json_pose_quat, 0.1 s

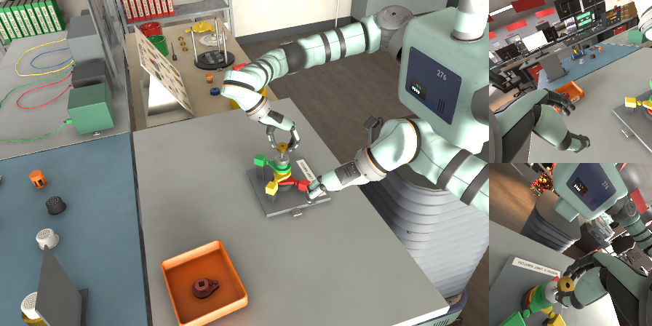R 475 -41 149, -1 0 -100, -87 49 1, 24, tips 13 21 105, 21 56 105, 5 58 105. L 463 187 190, 3 -39 -92, -100 -9 0, 48, tips 13 -8 105, 20 -70 106, 5 -70 106. Base. Camera 736 682 754, -16 -74 -65, -96 27 -7
{"right": {"position": [0.475, -0.041, 0.149], "rotation": [0.003, 0.505, -0.863, -0.001], "gripper": 0.024, "thumb": [0.013, 0.021, 0.105], "index": [0.021, 0.056, 0.105], "middle": [0.005, 0.058, 0.105]}, "left": {"position": [0.463, 0.187, 0.190], "rotation": [0.135, 0.723, -0.661, 0.147], "gripper": 0.048, "thumb": [0.013, -0.008, 0.105], "index": [0.020, -0.070, 0.106], "middle": [0.005, -0.070, 0.106]}, "base": [0.000, 0.000, 0.000]}

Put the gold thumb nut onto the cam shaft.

{"right": {"position": [0.475, -0.042, 0.149], "gripper": 0.010, "thumb": [0.013, 0.025, 0.104], "index": [0.020, 0.056, 0.105], "middle": [0.005, 0.056, 0.104]}, "left": {"position": [0.463, 0.185, 0.190], "thumb": [0.013, -0.009, 0.105], "middle": [0.005, -0.069, 0.106]}}
